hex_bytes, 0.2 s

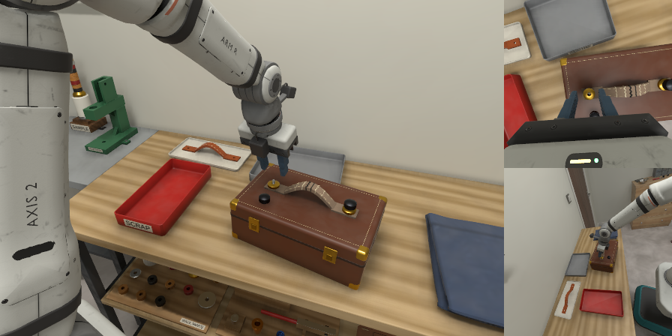R 44 388 587, 17 95 25, 84 -1 -55, 39. Camera 1355, -1 56 83, 100 1 0

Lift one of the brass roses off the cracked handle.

8027FC8107F97F480EA49
